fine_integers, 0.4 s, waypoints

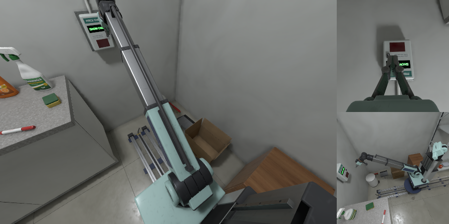R 959 -71 1157, 74 0 -67, 0 100 0, 0. Base. Camera 19 124 1350, 54 -39 -74, -59 -81 0
95853,-7120,115728,66,23049,15,0,0,0,0

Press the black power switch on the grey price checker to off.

103577,-9259,111541,167,23048,-30,0,-10,-1,0
